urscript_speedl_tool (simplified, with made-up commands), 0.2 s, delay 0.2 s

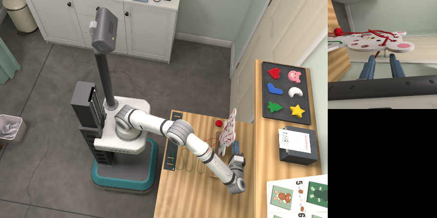R 459 1298 478, 16 17 97, 2 -99 17, 30. Base. Camera 1615, 6 89 46, 100 -7 0

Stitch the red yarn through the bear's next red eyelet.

speedl(in_tool([-0.003, -0.002, 0.037, 0.01, 0.20, 0.24]), a=5)
rq_move(143)
set_base([0.000, 0.000, 0.00])
